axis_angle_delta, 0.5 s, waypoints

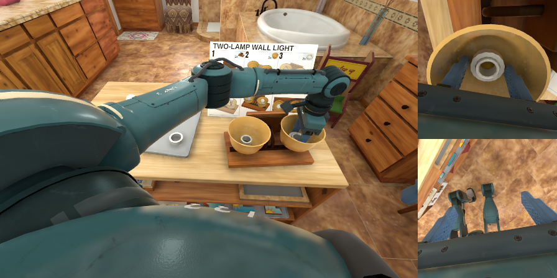R 340 -181 284, 0 0 -100, 0 -100 0, 110. L 577 40 84, 1 0 -100, 90 44 1, 63. Base. Head 38 49. Camera 91 48 511, 52 40 -75, 61 -79 0

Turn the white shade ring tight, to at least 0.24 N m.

right position: 0.0 0.0 0.0
left position: 0.1 0.1 0.0; rotation: 0.22 0.15 0.96 0.8; gripper: 5.0
base: 0.0 0.0 0.0
